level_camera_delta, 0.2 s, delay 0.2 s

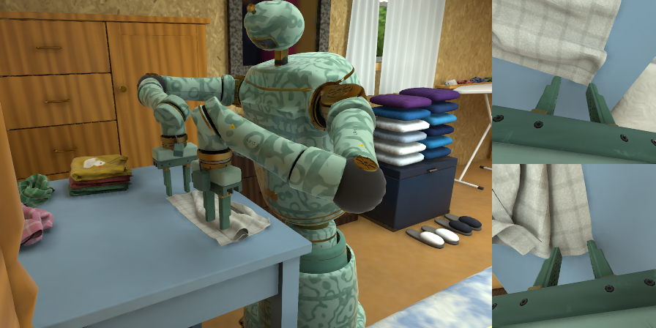R -188 359 929, 1 100 1, -86 1 -51, 40. L -63 336 695, 1 100 0, 65 0 -76, 40. Base. Camera 1204, 0 30 95, 100 1 0

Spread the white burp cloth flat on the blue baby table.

R500500500 L502512503500512500500 B500500500
